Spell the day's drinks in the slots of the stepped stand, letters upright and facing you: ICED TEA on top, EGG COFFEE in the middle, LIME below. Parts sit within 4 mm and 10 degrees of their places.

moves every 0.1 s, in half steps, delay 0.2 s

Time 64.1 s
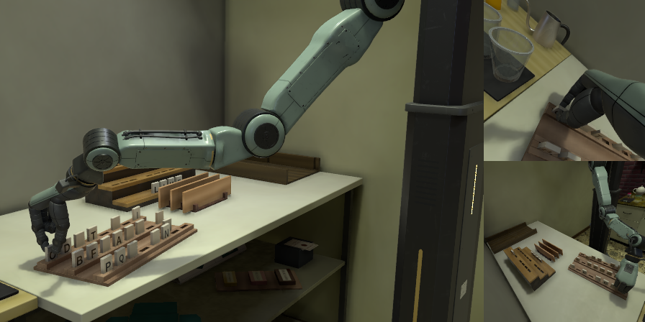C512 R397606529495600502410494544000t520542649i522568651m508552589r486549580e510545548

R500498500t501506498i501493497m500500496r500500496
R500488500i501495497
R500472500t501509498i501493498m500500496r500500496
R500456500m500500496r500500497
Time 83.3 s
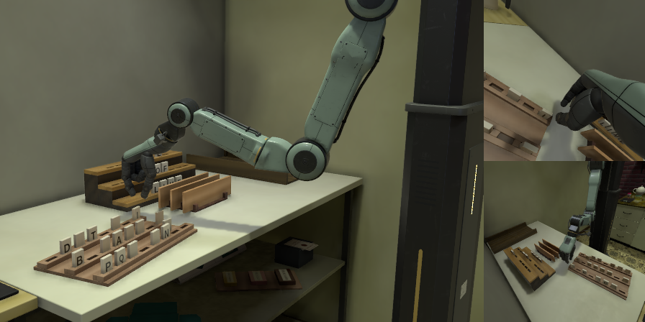C512 R430597607495600503409495540007t519538649i521575650m508552590r487548580e542565579

hold
R500500500
hold
R500502500
R498512497500498500500
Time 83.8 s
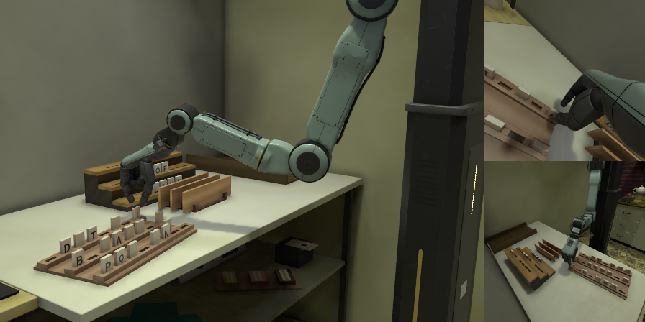C512 R430600604495600502408495540007t519538649i521575650m508552590r487548580e543566577

R498522492t500501500i500499500
R498526492t500505500i500496500
R499524494
R500518496t500504500i500495500
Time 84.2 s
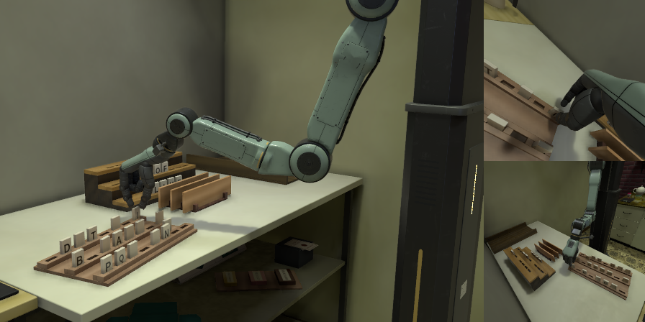C512 R430603603495600502408495539006t520538649i521574650m508552590r487548580e544566577

R499510498t500504500i501495500
R498504501t500504500i501495500
Rt500504500i501495500
Rt500502499i500498499m500500499
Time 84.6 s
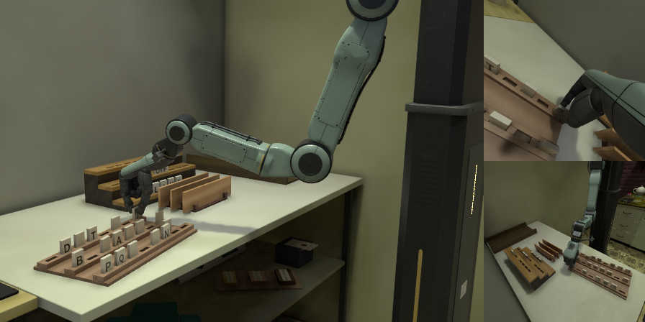C512 R429606603495600502408495539000t520543649i522569650m508552590r487548580e544566577

R500498500t501505498i501494498m500500497r500500497
R500488500m500499496r500500496
R501476502t501507498i501493498m500500496
R497466507m500500496r500500496
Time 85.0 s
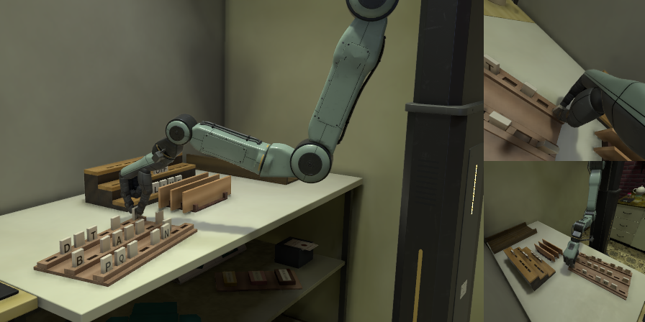C512 R429606603495600502408495539000t520544648i522568650m508552588r487548578e544566577

R491460517m500500496
R480456537499504498500m500500496r500500497
R469454558499508498500m500500496r500501497
R461454572500508500500
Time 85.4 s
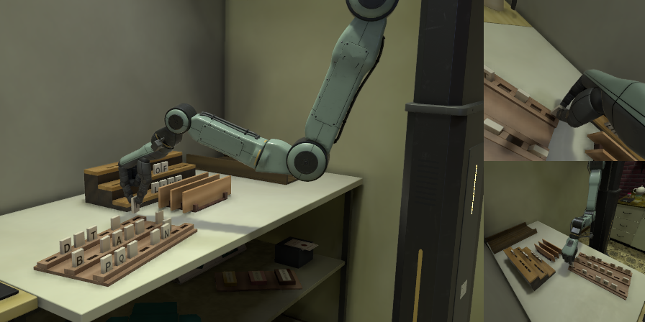C512 R428598606495600502408495539000t520544648i522567650m508552583r487548574e542565578

R459458580500508500500m500501497r500501497
R458460583500510500500
R458464583501512502500r500501498
R457466584501512502500
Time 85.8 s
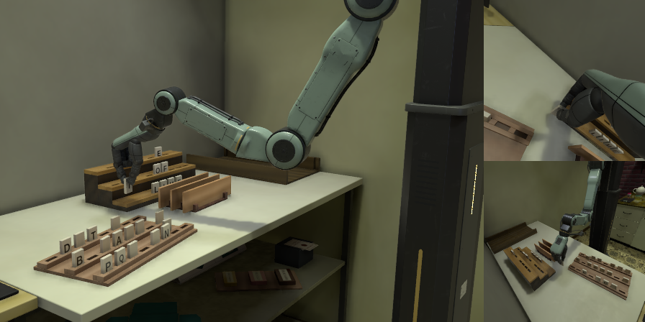C512 R419589622496600502411496545000t520544648i522567650m508553579r487550570e530560584

R455468585501510502500
R455472585501510502500
R455476585503512501500
R457480584503512501500
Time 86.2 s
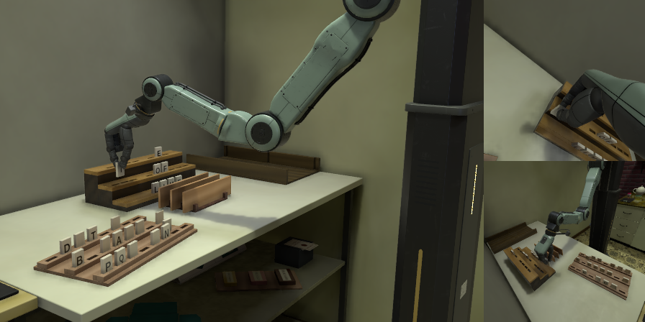C512 R410581641496600502415495552000t520544648i522567650m508553578r487550569e518551594

R458484578501510502500
R465492567501508502500
R472500551501506502500
R483510534
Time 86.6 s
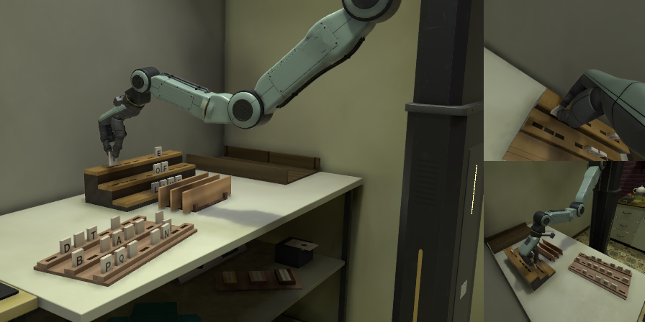C512 R400578659496600502420496559000t520544648i522567650m508553578r487550569e506538604

R490516518504502502500
hold
hold
hold
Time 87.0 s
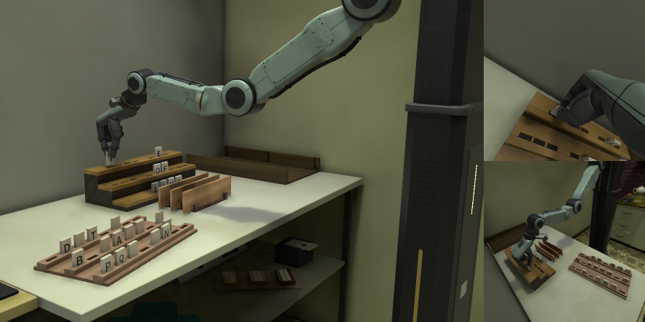C512 R397580665496600503421495561000t520544648i522567650m508553578r487550569e502530609

R500502500
hold
hold
R500504500
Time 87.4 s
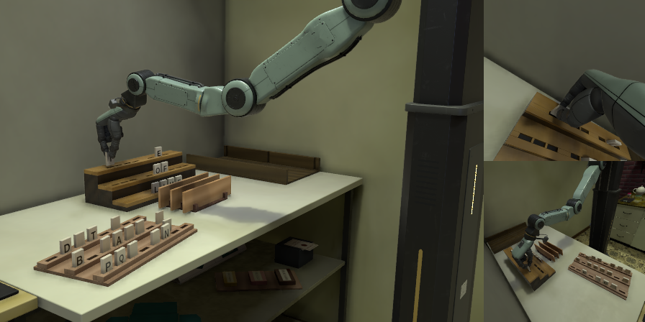C512 R397580665495600504421494561000t520544648i522567650m508553578r487550569e502530608

R500508500
R500512500503498501500
R500514500
R499510498500500500500
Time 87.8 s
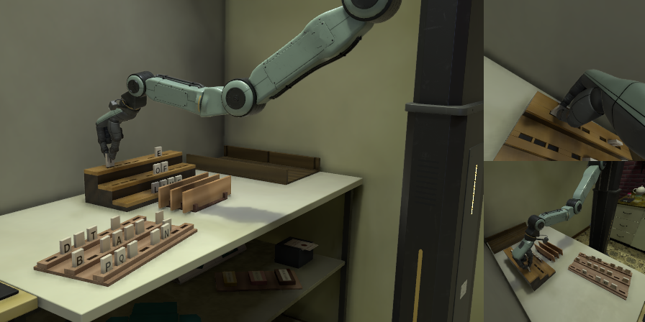C512 R397581665495600504421494561000t520544648i522567650m508553578r487550569e502530608

hold
hold
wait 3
R503500501
hold
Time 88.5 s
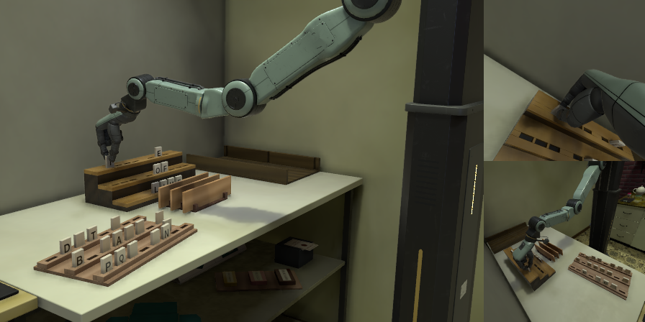C512 R396583665495600504421494561000t520544648i522567650m508553578r487550569e502531608

hold
hold
R500504500t500503499i500497499
R500508500t501500500i500499500
R500508500t500499500i500501500
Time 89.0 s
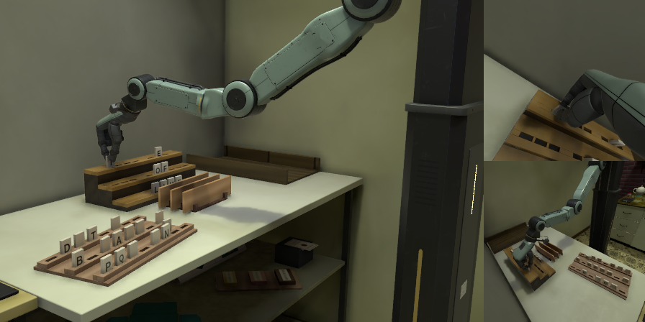C512 R397583665495600504421494561000t520544648i522567650m508553578r487550569e502531608

R500506500
Rt500499500i500501500
Rt500499500i500502500
R500486500t500495500i499506500m500500501r500500501
